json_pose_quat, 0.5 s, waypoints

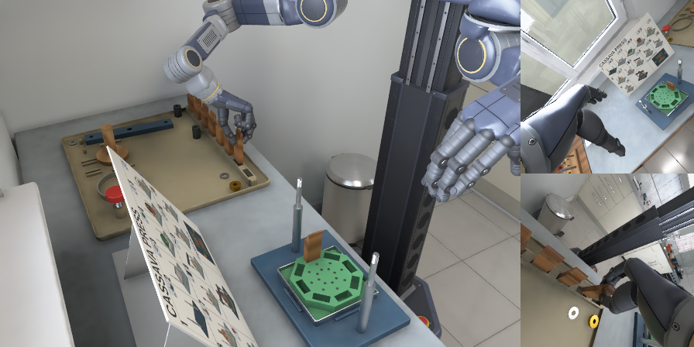R 317 -251 104, 7 25 -97, -96 27 0, 9, tips 15 33 124, 24 57 125, 7 57 126, -10 41 58, -21 40 53. L 446 372 392, 0 0 -100, -88 48 0, 96, tips 15 12 123, 21 -106 124, 4 -106 125, -13 -107 122, -28 -104 102. Base. Camera 944 539 725, -54 -61 -59, -75 67 -1
{"right": {"position": [0.317, -0.251, 0.104], "rotation": [0.104, -0.599, 0.790, 0.077], "gripper": 0.009, "thumb": [0.015, 0.033, 0.124], "index": [0.024, 0.057, 0.125], "middle": [0.007, 0.057, 0.126], "ring": [-0.010, 0.041, 0.058], "little": [-0.021, 0.040, 0.053]}, "left": {"position": [0.446, 0.372, 0.392], "rotation": [0.001, 0.510, -0.860, -0.002], "gripper": 0.096, "thumb": [0.015, 0.012, 0.123], "index": [0.021, -0.106, 0.124], "middle": [0.004, -0.106, 0.125], "ring": [-0.013, -0.107, 0.122], "little": [-0.028, -0.104, 0.102]}, "base": [0.000, 0.000, 0.000]}

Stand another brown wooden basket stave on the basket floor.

{"right": {"position": [0.307, -0.159, 0.180], "rotation": [0.122, -0.389, 0.912, 0.052], "gripper": 0.000, "thumb": [0.017, 0.047, 0.119], "index": [0.023, 0.051, 0.123], "middle": [0.006, 0.050, 0.122], "ring": [-0.011, 0.042, 0.056], "little": [-0.022, 0.042, 0.051]}}
